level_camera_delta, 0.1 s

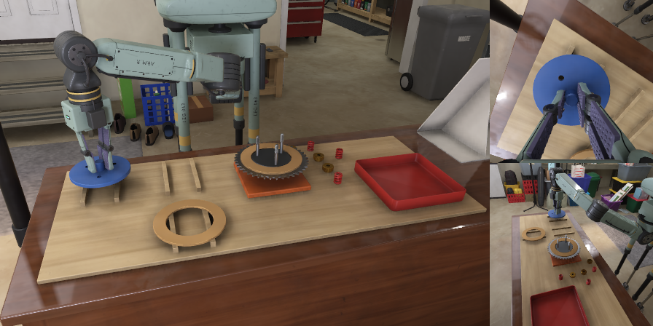R -322 443 771, 0 100 0, 72 0 69, 20. Base. Camera 520, 0 50 87, 100 -1 0

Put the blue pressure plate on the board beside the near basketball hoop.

R496524499500500500489 B500500500
